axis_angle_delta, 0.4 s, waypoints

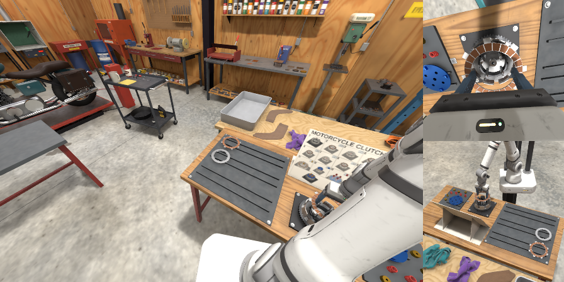R 334 -283 982, -1 0 -100, 45 89 0, 80. Base. Camera 6 164 1584, 73 12 -68, 17 -99 0

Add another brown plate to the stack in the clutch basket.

position: 0.0 -0.2 -0.1; rotation: -0.91 0.41 0.08 0.3; gripper: 8.4
base: 0.0 0.0 0.0
